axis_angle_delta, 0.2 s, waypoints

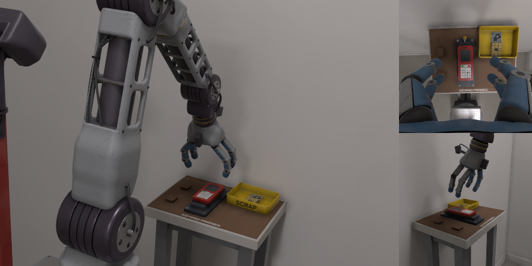R 786 0 121, 39 1 -92, 2 -100 0, 90, tips 18 -53 147, 18 53 146, -18 53 146, -18 -54 146. Camera -424 -529 678, 85 40 -34, 45 -89 8

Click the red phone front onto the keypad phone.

position: -3.3 0.0 1.5; rotation: 0.40 0.92 -0.02 0.9; gripper: 11.0; thumb: 0.0 -1.2 0.0; index: 0.0 1.2 0.0; middle: 0.0 1.2 0.0; ring: 0.0 -1.1 0.0
